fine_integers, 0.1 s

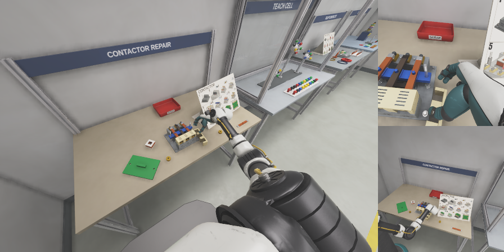R 536 -410 74, 6 51 -86, 98 -19 -4, 63, tips 15 8 124, 24 86 125, 6 86 125, -10 40 66, -21 39 60. Base. Head -32 46. Camera 60 -48 709, 59 -36 -72, -52 -85 0
53635,-41012,7371,-21086,-17092,-5427,6284,1497,789,12425,2380,8588,12525,636,8558,12531,-990,4016,6628,-2148,3907,5984,0,0,0,-5498,8007

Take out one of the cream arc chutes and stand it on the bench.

53591,-41012,7022,-21084,-17092,-5428,6332,1507,759,12423,2377,8610,12525,631,8524,12503,-995,4032,6631,-2119,3930,6026,-4,-6,0,-5493,8007
